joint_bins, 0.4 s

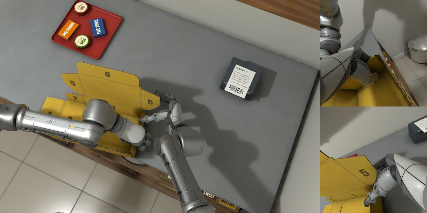R joints 61 64 -78 95 103 -13 60, 723 -204 97, -4 88 -48, 96 -9 -25, 104, tips 9 -10 133, 25 112 135, 6 113 135, -11 113 131. L joints 64 11 -68 82 63 -55 -5, 598 -202 24, 5 1 -100, -12 99 0, 4, tips 17 -42 131, 25 -62 134, 6 -62 133, -11 -66 130. Torso joints 749. Base. Camera 327 -431 1253, 33 16 -93, 42 -91 -1

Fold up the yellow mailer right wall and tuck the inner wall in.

128 128 128 128 128 128 128 255 128 128 128 128 128 128 128 128 128 128 128 128 128 127 128 127 128 128 128 0 129 122 125 128 132 126 128 132 128 128 130 127 128 128 128 128
